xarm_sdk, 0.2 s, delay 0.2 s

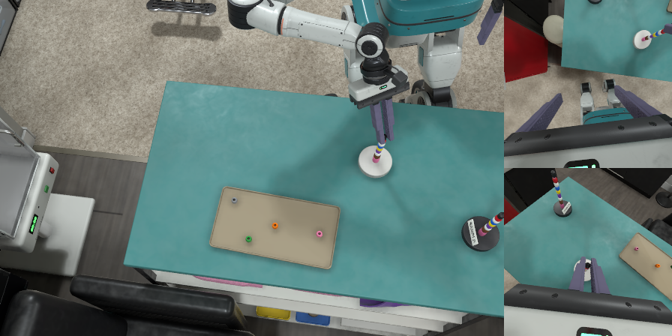R 469 -228 970, 50 13 -86, 25 -97 0, 13. L 323 78 1110, 0 0 -100, 0 -100 0, 128. Base. Camera 1017 -551 2194, -39 -1 -92, 14 99 -6
right.set_servo_cartesian([468.9, -228.1, 970.2, 179.8, -30.9, 14.6])
right.set_gripper_position(85)
left.set_servo_cartesian([323.3, 77.9, 1109.9, 179.9, -0.1, 0.0])
left.set_gripper_position(850)
base.move(0.0, 0.0, 0.0)

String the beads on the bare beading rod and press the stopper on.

right.set_servo_cartesian([469.1, -228.9, 950.6, 180.0, -30.0, 14.5])
right.set_gripper_position(0)
left.set_servo_cartesian([324.8, 77.5, 1109.2, 180.0, 0.0, 0.0])
